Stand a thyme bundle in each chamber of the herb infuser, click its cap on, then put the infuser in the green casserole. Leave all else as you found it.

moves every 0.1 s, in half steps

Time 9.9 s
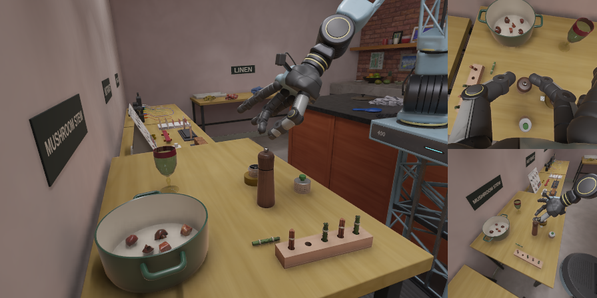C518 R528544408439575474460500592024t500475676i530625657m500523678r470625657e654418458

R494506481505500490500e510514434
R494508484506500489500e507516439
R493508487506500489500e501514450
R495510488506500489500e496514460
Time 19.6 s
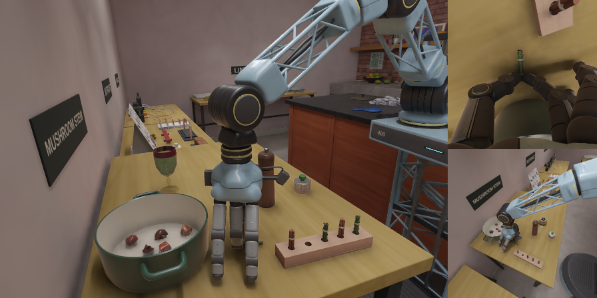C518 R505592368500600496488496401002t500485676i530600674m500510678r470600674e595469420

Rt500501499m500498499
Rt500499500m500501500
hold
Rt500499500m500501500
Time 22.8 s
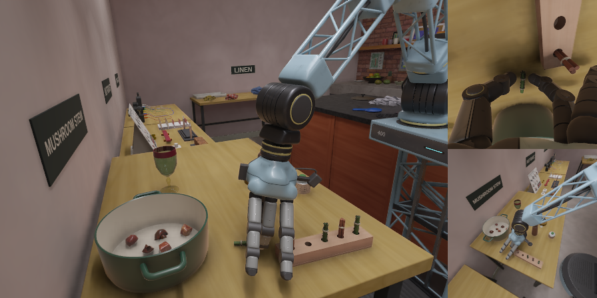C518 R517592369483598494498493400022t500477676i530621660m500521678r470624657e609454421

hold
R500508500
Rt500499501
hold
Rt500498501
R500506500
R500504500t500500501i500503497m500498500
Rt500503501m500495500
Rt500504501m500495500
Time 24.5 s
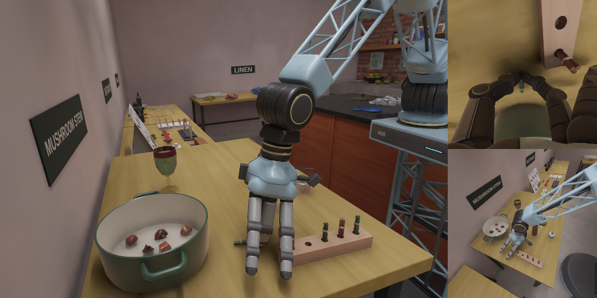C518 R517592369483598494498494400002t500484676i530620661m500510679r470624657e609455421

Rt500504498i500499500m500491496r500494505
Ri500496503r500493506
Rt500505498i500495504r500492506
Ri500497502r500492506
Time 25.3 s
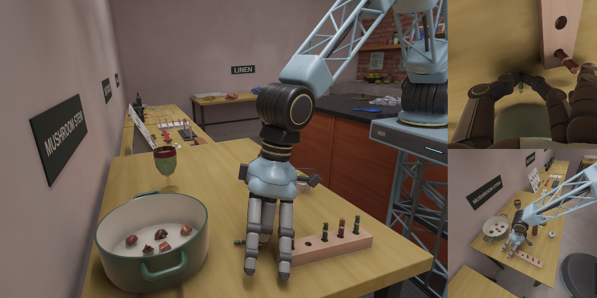C518 R517592369483598494498493400000t500485675i530611669m500508678r470608669e608455421

R501496499r500493504
R500490500
R500486500
R500482500
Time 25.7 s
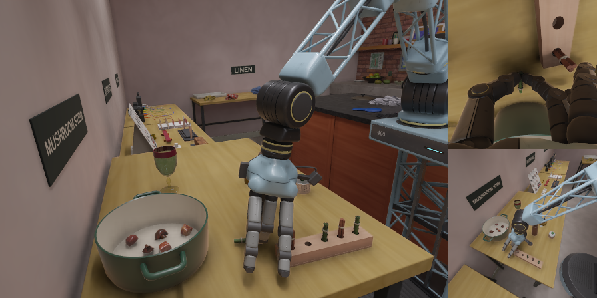C518 R517591369483598494498493400000t500485675i530606671m500508678r470602673e609454421

R500482500
hold
hold
hold
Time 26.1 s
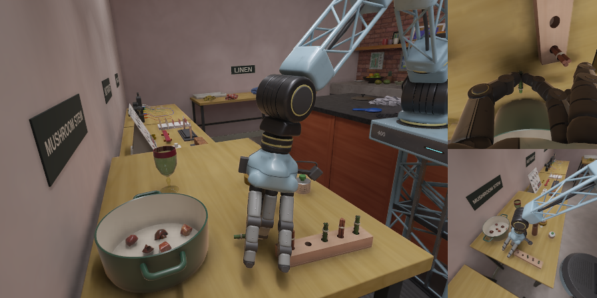C518 R517588369483598494498493400000t500485675i530606671m500508678r470601673e610453422

hold
R500488500
R501474501
R500452503
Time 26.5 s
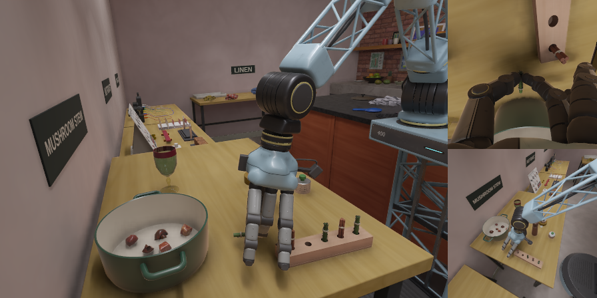C518 R517586369483598494498493400000t500485675i530606671m500508678r470601673e610452423

R501434507e523472514
R499414514e532464523
R502400523e534458531
R501398537500506500500
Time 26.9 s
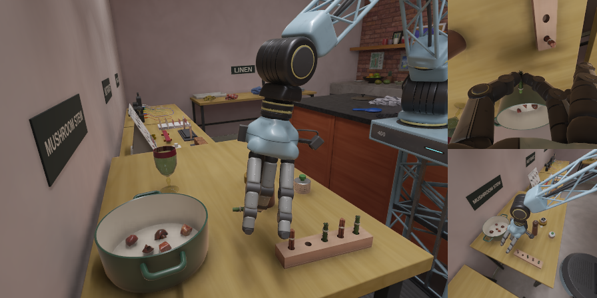C518 R517570371482598493499493400000t500485675i530606671m500508678r470601673e616445427

R502408547500514500500
R504428548501526499500
R502444547501534499500
R501460545501538499500
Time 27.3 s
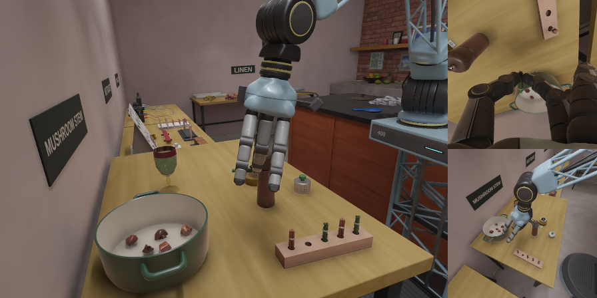C518 R517554381482598496482493402000t500485675i530606671m500508678r470601673e623437433

R502470547501540499500
R504476545501540499500
R502480544503538500500
R501486543503538500500
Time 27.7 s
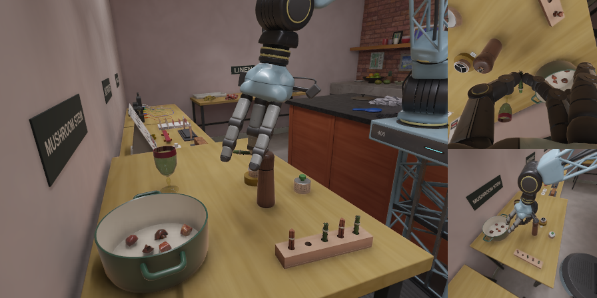C518 R518548390482598502456494411000t500485675i530606671m500508678r470601673e627435434

R501490543501538499500
R501492540500538497500
R501492540497538494500
R498494537492534488500
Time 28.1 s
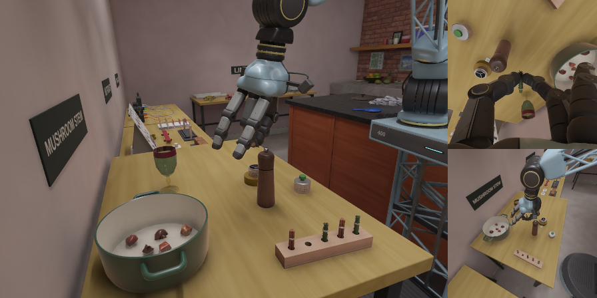C518 R518546399485599507433495426000t500485675i530606671m500508678r470601673e628434434

R498498537485530484500
R497500535481528482500
R499500534481528482500
R499500534479528484500e476502524
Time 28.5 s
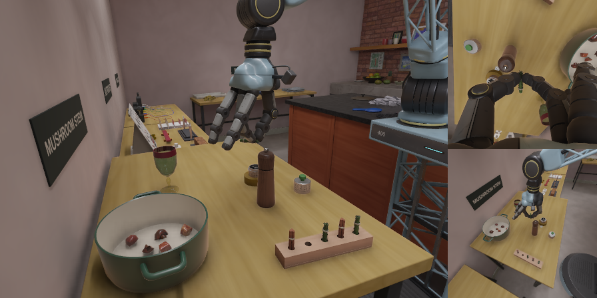C518 R518546406497600497418496442000t500485675i530606671m500508678r470601673e623434439

R499502534477528483500e479500527
R500502535475528485500
R500502535477528486500
R501502534475528488500
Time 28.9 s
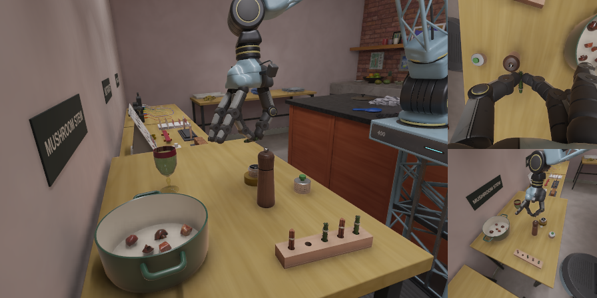C518 R518546412505598481408497461000t500485675i530606671m500508678r470601673e620434445

R500502533475528490500
R501504534475528490500
R501506534475528490500
R503506536473528492500
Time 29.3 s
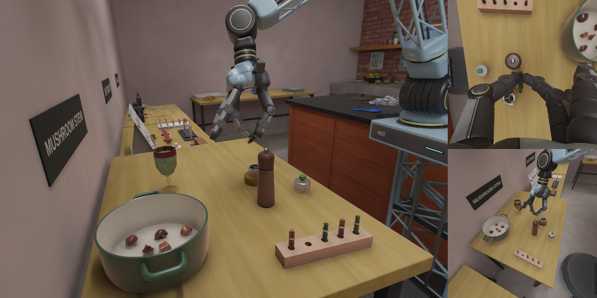C518 R518547418507593465402498478000t500485675i530606671m500508678r470601673e618432453

R503506536473528495500
R506504536472528496500
R506506533473528497500
R504508534472528499500
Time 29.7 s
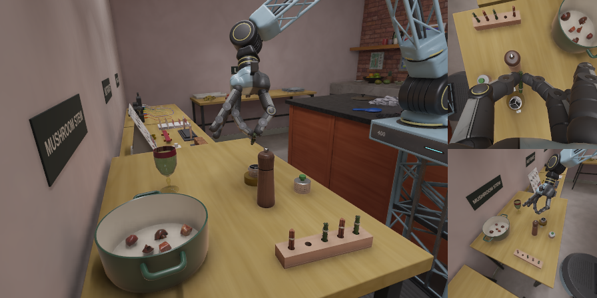C518 R519548425500583445400500501000t500485675i530606671m500508678r470601673e619430462

R504510534472526499500
R504512540467518500500
R504516543466510501500
R504520548462504503500
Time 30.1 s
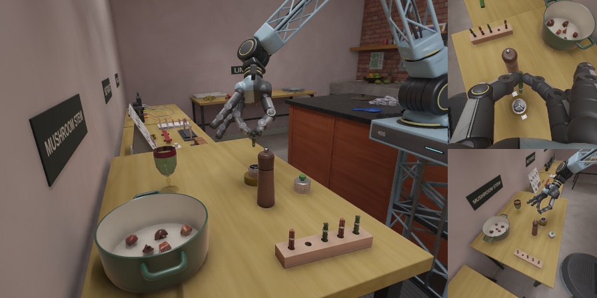C518 R520550432491570429401502514000t500485675i530606671m500508678r470601673e616430470

R502522550462500503500e443532541
R503528551460498504500e433540542
R502532550460498504500
R502540550459498502500
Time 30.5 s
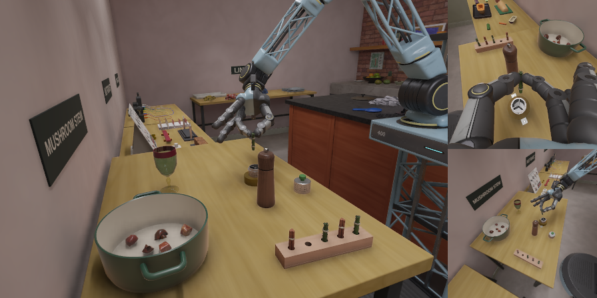C518 R520554441489550414401503514000t500485675i530606671m500508678r470601673e604437479

R502548547460498501500
R503556536464498503500
R503556524469498501500
R502546514477500502500
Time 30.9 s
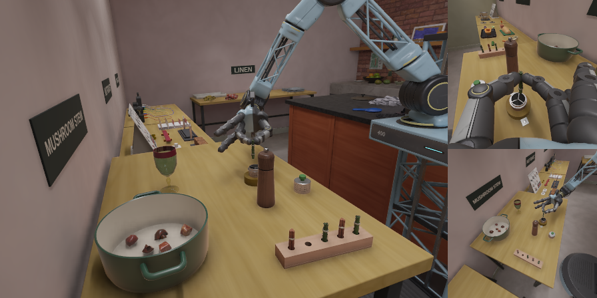C518 R520564450489524404401504512000t500485675i530606671m500508678r470601673e588452491

R500534506484500501500
R503516500
hold
hold
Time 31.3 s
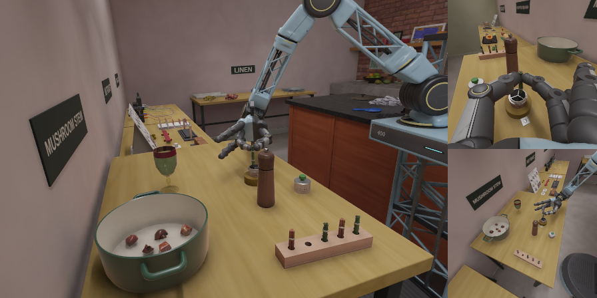C518 R520569450489517402401504512000t500485675i530606671m500508678r470601673e583457494

hold
hold
R498500504
R497502506
R497512500
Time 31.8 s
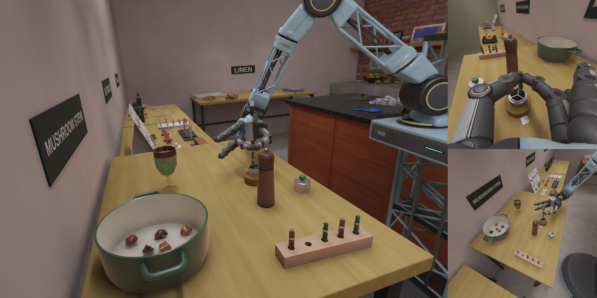C518 R520569451489517402401504512000t500485675i530606671m500508678r470601673e583458494

R498522491
R498534491e479524492
R497540497
R499542499
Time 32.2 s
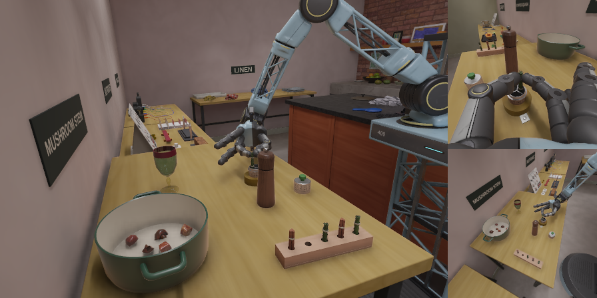C518 R520575450489517402401504512000t500485675i530606671m500508678r470601673e579462493

R499536499
R500526500
R500514500
R503506500
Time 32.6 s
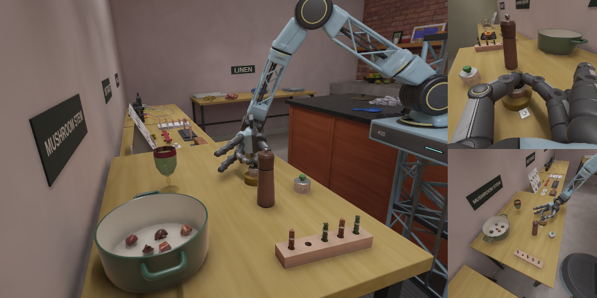C518 R519580450489517402401504512000t500485675i530606671m500508678r470601673e576466494

hold
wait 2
R500500500t500502499i500502498m500496498
Rt500499500i500501500m500499500
Rm500501500
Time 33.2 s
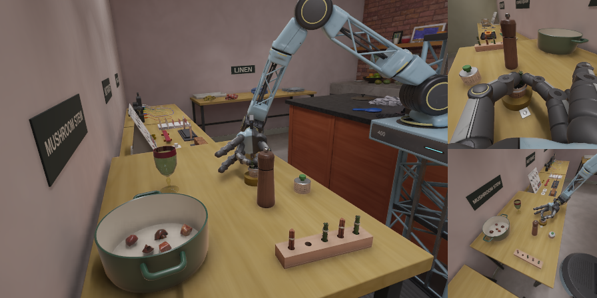C518 R520581450489517402401504512000t500485675i530605672m500508678r470601673e576466494

Rt500499500i500502499m500501500
Rt500499500m500501500
Ri500499501m500501500
Rt500495500i500501499m500505500r500502499
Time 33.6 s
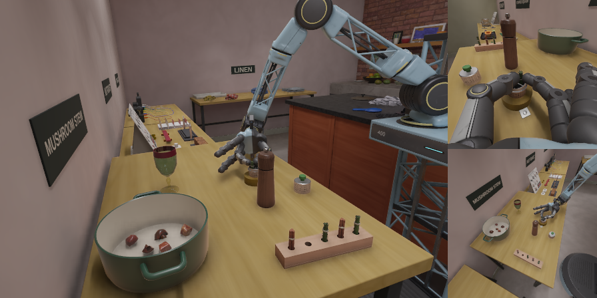C518 R520581450489517402401504512004t500483676i530607671m500510678r470601673e576466494

Rt500495500i500509493m500508500r500512493
Ri500508494r500516490
Rt500499500i500516488r500516489
Rt500501500i500513490r500512491
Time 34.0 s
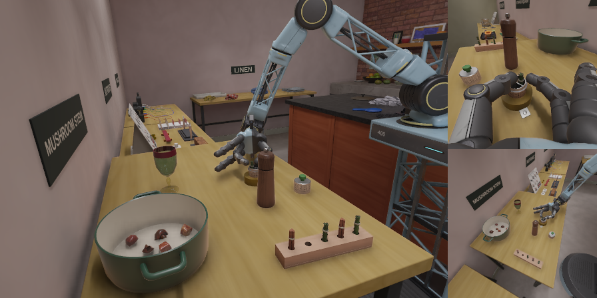C518 R520581450489517402401504512015t500479676i530610669m500517678r470616664e576466494

Ri500510492r500508493
R500494500i500505496
R500484500i500505496r500502498
R501464499r500505496
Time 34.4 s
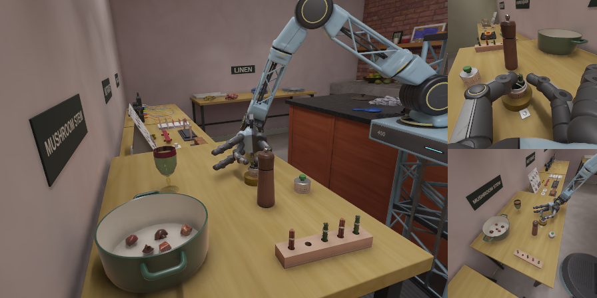C518 R520579450489517402401504512015t500480676i530618663m500518679r470620661e577465494

R503444497503502500500i500505496r500505496
R508424488507506499500t500497500i500505495m500503499e556430476
R518412472510510499500e577412462
R529412455513512499500i500504496m500503500r500501499
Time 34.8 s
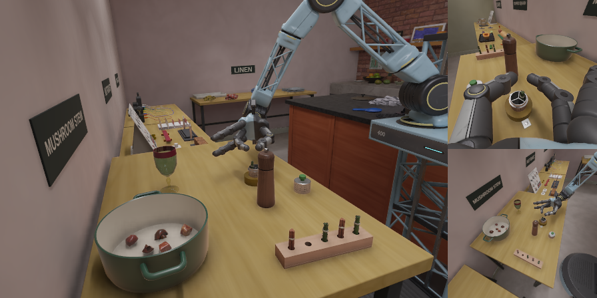C518 R521566447485521403401505516018t500478676i530621661m500519678r470624658e588452490

R535422443514514501500t500499500i500503497
R540434434516516499500i500503497
R544446424517518498500
R550452419519518497500i500503497
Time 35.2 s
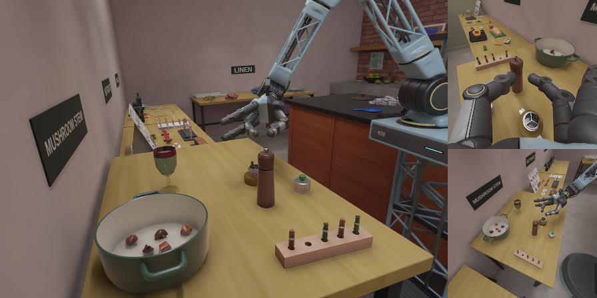C518 R528553436476530408403503526021t500477676i530619662m500521678r470623658e609434481

R553460413520518495500i500503497
R553464410520520495500i500503497
R555470406519520494500i500503497
R556474405520520492500
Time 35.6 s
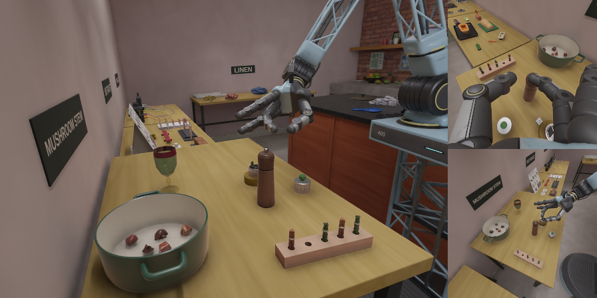C518 R540545416464545418409502541021t500477676i530616664m500521678r470623658e634421474

R556480405520520492500i500505496
R556486405519520494500
R556494405516518494500
R554502405514516492500i500505496
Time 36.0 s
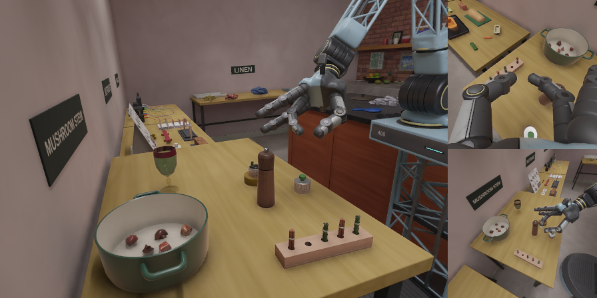C518 R550542399457556429415501552021t500477676i530620662m500521678r470623658e653416472

R552514406513514493500i500504496
R551526410512510495500
R546544423507506496500i500504496
R538554435
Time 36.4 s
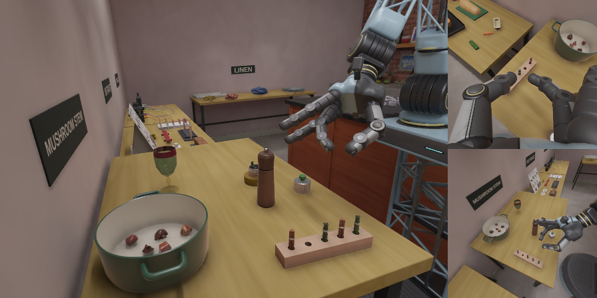C518 R561548379454564438420500560021t500477676i530621661m500521678r470623658e655416467

R532570446
R525584456
R515590470
R509584483
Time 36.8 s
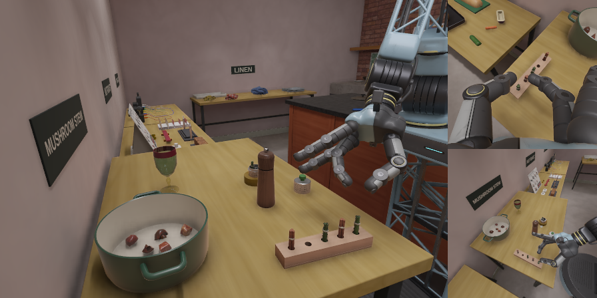C518 R567564369454564439420500560021t500477676i530621660m500521678r470623658e646421452

R505562493
R501540499
R501520499
R501508501
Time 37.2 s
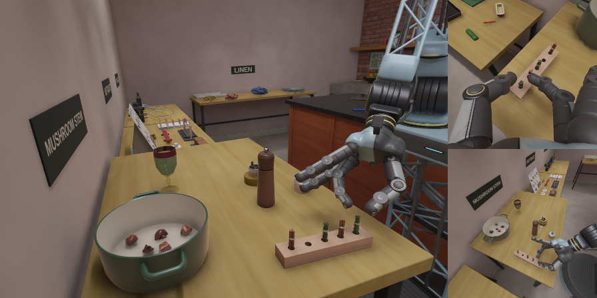C518 R567573368454564439420500560021t500477676i530621660m500521678r470623658e640426443

Ri500505496
hold
Ri500503497
R501504499
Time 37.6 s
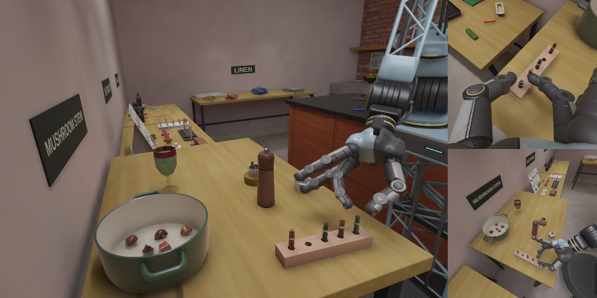C518 R567574368454564439420500560021t500477676i530625657m500521678r470623658e640426443

R503510500
R503522500
R500532500
R500534500
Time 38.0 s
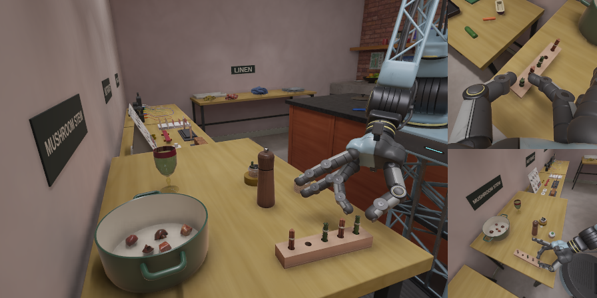C518 R568578368454564439420500560021t500477676i530625657m500521678r470623658e638428440

R500526500
R501514501
hold
hold
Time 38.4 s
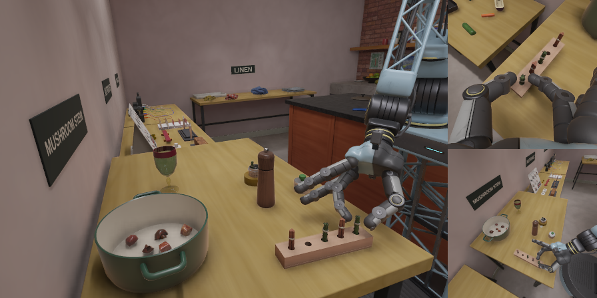C518 R568582368454564439420500560021t500477676i530625657m500521678r470623658e635430436

R500498500m500499500
Rt500504500m500496500
Rt500505500m500495500
Rm500495500
Rt500505500m500495500
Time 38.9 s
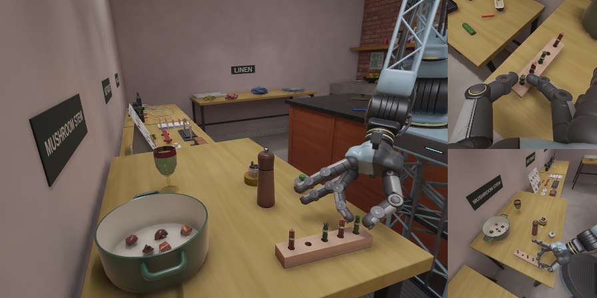C518 R568582368454564439420500560014t500480676i530625657m500517678r470623658e636430437

Rt500505500m500495500
Rt500505500m500494500
Rt500502499i500498501m500495498r500501499
Rt500503498i500493506m500492496r500497503
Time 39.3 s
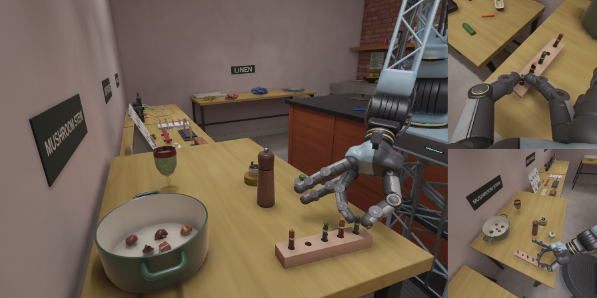C518 R568582368454564439420500560008t500483676i530624657m500514679r470623658e636430437

R500492500i500493506r500493506
R500482500t500507498i500492506m500491497r500492507e518490508
R500460500i500492506r500492506e536480516
R501442501i500492506r500494504e547470536
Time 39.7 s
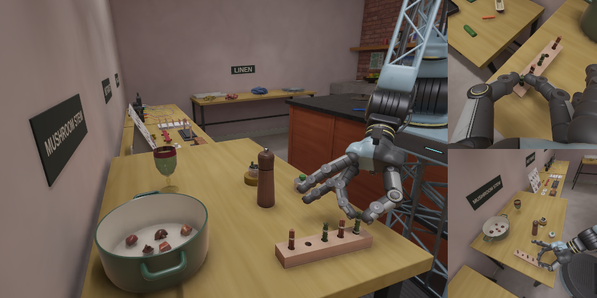C518 R568578368454564439420500560007t500483676i530615664m500513678r470615665e639428438

R497420506500504500500t500506498i500492505r500496503
R492404515500508500500i500492505r500494504
R482398525500510500500i500492505r500494504
R470404538500512500500i500493504r500497502
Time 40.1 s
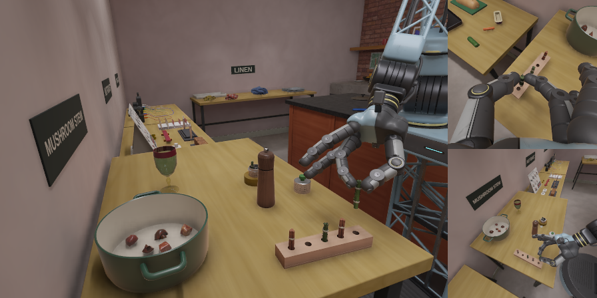C518 R566560371451564441423500563007t500484676i530606670m500514679r470608670e651420453

R454418550500514500500i500494503r500498501
R442432558500516500500
R434444564500516500500
R429456568500518500500r500498501
